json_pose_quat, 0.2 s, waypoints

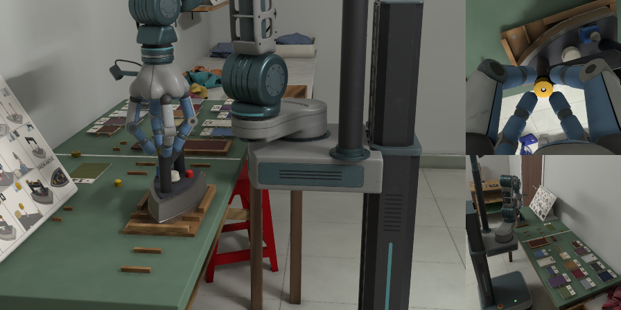R 300 382 157, 0 -1 -100, -88 -48 0, 29, tips 0 -24 158, 24 0 157, 0 24 157, -25 0 157. Base. Camera -13 1470 493, 15 -94 -31, -99 -15 -2
{"arm": {"position": [0.300, 0.382, 0.157], "rotation": [0.002, 0.859, -0.511, 0.002], "gripper": 0.029, "thumb": [0.000, -0.024, 0.158], "index": [0.024, 0.000, 0.157], "middle": [0.000, 0.024, 0.157], "ring": [-0.025, 0.000, 0.157]}, "base": [0.000, 0.000, 0.000]}

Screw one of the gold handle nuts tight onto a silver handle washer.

{"arm": {"position": [0.300, 0.382, 0.156], "rotation": [0.002, 0.860, -0.510, 0.002], "gripper": 0.030, "ring": [-0.024, 0.000, 0.157]}}
